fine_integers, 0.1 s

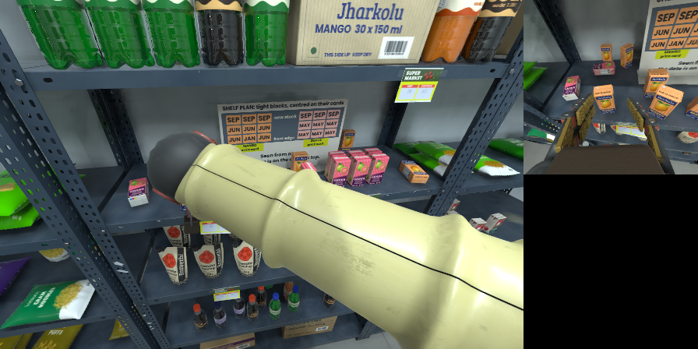R 506 272 114, 79 17 -59, 15 -99 -8, 68. Base. Head -10 32. Camera 61 177 401, 83 -15 -53, -17 -98 0
50554,27156,11377,-26770,-1438,-13520,6826,0,0,0,-1743,5588

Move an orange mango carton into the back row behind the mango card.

50802,27485,11242,-26837,-1654,-13556,6826,-10,24,1,-1755,5612
